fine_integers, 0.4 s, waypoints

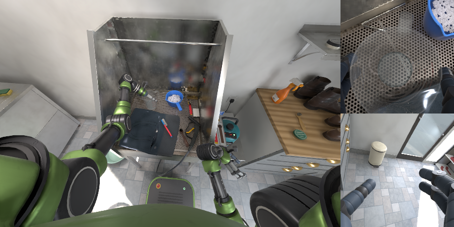R 243 -346 997, -41 -82 -40, -86 20 47, 67, tips 0 -43 146, 12 42 147, -12 42 146. L 752 239 950, 41 -28 -86, -56 -83 0, 125, tips 0 75 146, 12 -69 147, -12 -64 146. Base. Head 5 55. Camera 106 7 1650, 57 5 -82, 9 -100 0
24337,-34647,99714,14628,-13639,3660,6747,0,-4294,14570,1152,4167,14653,-1151,4158,14633,75168,23884,95025,27638,-8484,7448,12463,0,7536,14569,1151,-6863,14666,-1151,-6411,14635,0,0,0,860,9597

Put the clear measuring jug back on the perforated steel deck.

24342,-34659,99709,14633,-13647,3662,6740,0,-4337,14571,1151,4214,14654,-1152,4120,14644,75163,23855,95097,27641,-8493,7457,9923,0,3646,15165,1152,-3736,14994,-1152,-3383,14879,-5,-7,0,837,9600
